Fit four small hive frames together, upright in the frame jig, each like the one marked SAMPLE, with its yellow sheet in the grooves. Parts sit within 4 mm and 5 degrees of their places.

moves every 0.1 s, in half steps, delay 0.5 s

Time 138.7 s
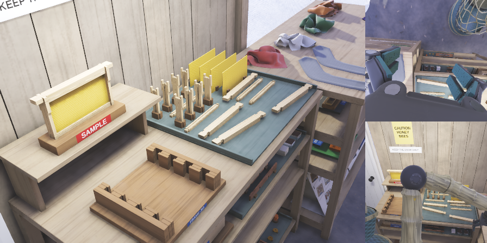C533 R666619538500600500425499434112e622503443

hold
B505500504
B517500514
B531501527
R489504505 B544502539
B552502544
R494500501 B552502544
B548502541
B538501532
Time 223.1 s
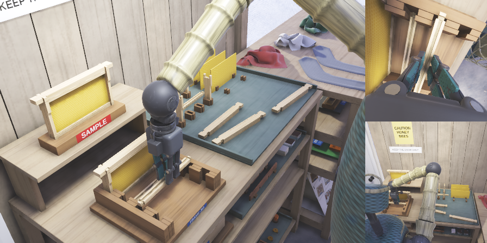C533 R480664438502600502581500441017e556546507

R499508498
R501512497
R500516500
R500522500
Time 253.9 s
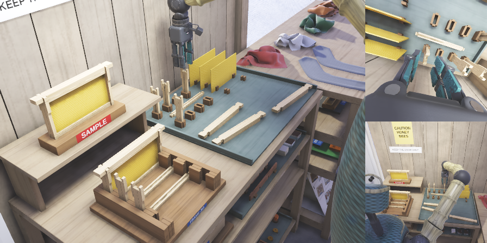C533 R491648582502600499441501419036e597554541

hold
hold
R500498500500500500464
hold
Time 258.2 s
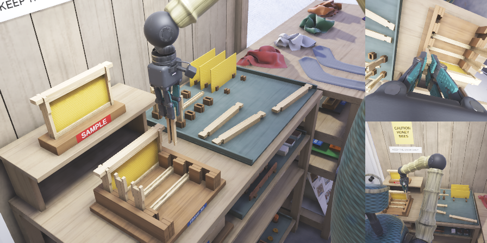C533 R481635466502600500441502419009e579519498

hold
hold
hold
R500500500
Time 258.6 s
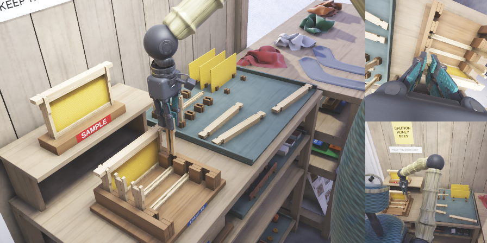C533 R481640465502600500441501419009e577520499

R501502502
R501508502
R502514499
R502518499
R500524500
R500536500
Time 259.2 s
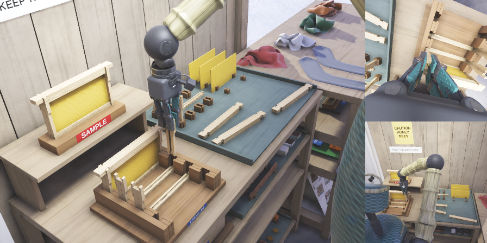C533 R481641466502600500441501419009e577520499

R500546500e480518504
R500540500e483516505
R500528500e487510501
R500518500e491506500
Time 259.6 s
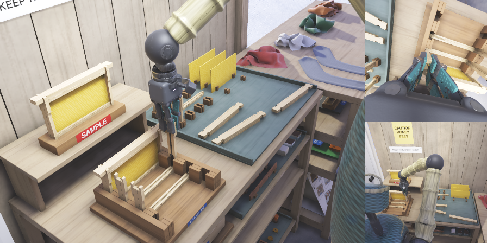C533 R481645466502600500441501419009e576521499

R499516498e492506501
R499510498e496504500
hold
hold
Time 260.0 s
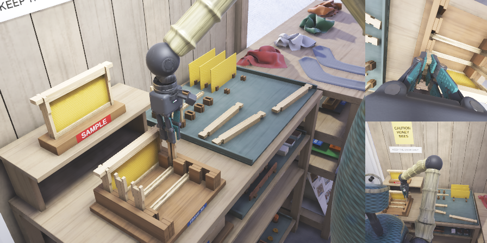C533 R481653466502600500441501419009e572524499

hold
hold
hold
R500502500
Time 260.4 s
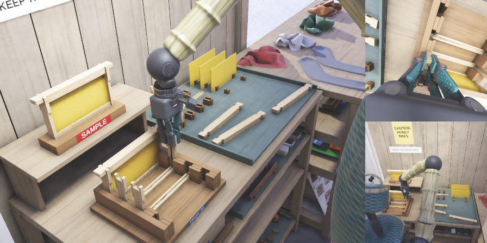C533 R481655466502600500441501419009e571525499

R501502502
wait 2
R500502500
hold
R500502500500500500515
hold
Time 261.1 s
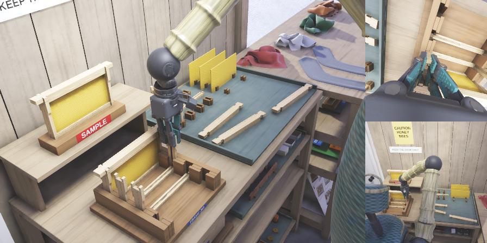C533 R481655466502600500441501419009e571525499

hold
hold
R499492498
R500480500
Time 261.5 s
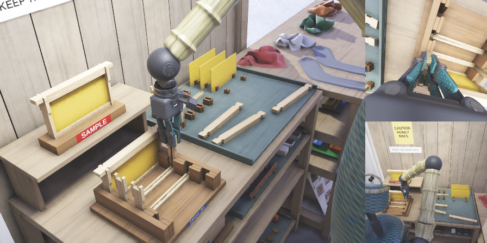C533 R481655466502600500441501419013e571525499

R503460503
R510436507500496500500e538478507
R523426518500490500500e555476521
R543436538500482500500e572482538
